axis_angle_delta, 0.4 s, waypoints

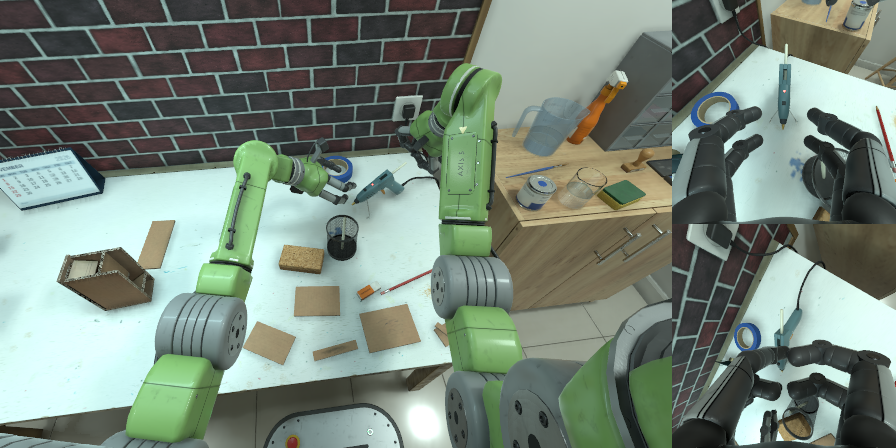R 659 -271 974, 48 4 -87, -72 -55 -42, 0, tips 0 0 147, 18 11 108, -18 11 108, -18 -11 108. L 645 -87 908, 33 -70 -63, -90 -43 0, 50, tips 19 33 146, 18 -33 146, -18 -33 147, -18 33 147. Camera 107 -10 1457, 60 -7 -80, -12 -99 0

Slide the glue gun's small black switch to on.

right position: -0.1 -0.3 0.2; rotation: -0.03 -0.14 -0.99 1.6; thumb: 0.0 0.0 0.0; index: 0.0 0.0 0.1; middle: 0.0 0.0 0.0; ring: 0.0 0.0 0.1
left position: -0.3 0.6 1.0; rotation: 0.87 0.46 -0.18 0.4; gripper: 5.0; thumb: 0.0 -0.1 0.1; index: 0.0 -0.1 0.0; middle: 0.0 0.0 0.0; ring: 0.0 0.0 0.0
